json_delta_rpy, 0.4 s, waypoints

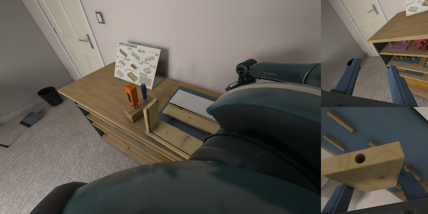R 107 -667 132, -46 -10 -88, 83 -40 -39, 66. L 412 296 196, 92 -37 -13, -36 -66 -66, 45. Base. Head -40 46. Camera 91 -52 546, 53 -45 -72, -64 -77 0

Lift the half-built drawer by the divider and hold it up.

{"right": {"position": {"x": 25.4, "y": 71.4, "z": 15.9}, "rotation": {"roll": 16.3, "pitch": -4.8, "yaw": 17.4}, "grip": 0.52}, "left": {"position": {"x": 0.0, "y": 0.0, "z": -0.3}}}
